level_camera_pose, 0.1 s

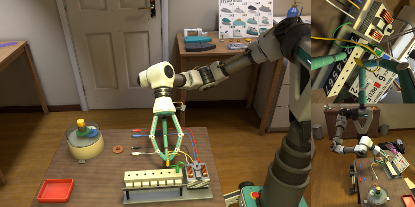R 14 619 596, 4 70 -71, 3 -71 -70, 28, tips 0 -47 200, 7 2 196, -7 2 196. Camera 719, -2 56 83, 100 4 0
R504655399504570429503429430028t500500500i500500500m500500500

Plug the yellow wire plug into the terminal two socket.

R504656397506569428501428431013i492499497m509499497
